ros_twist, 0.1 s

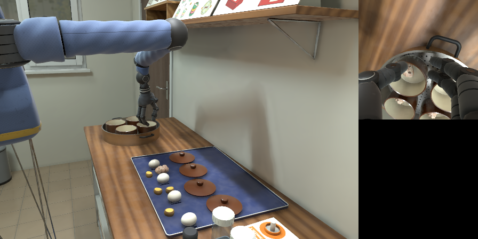R 799 42 132, 19 5 -98, -97 -12 -19, 42, tips 0 -33 176, 15 32 178, -15 31 178. Base. Camera -82 -1188 599, 64 71 -29, 74 -67 2

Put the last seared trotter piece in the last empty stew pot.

twist: {linear: {x: -0.116, y: -0.203, z: -0.009}, angular: {x: -0.07, y: 0.08, z: 0.52}}
gripper: {position: 0.042}
thumb: {thumb_x: 0.000, thumb_y: 0.000, thumb_z: 0.000}
index: {index_x: 0.000, index_y: 0.000, index_z: 0.000}
middle: {middle_x: 0.000, middle_y: 0.000, middle_z: 0.000}
cmd_vel: {linear: {x: 0.000, y: 0.000}, angular: {z: 0.00}}
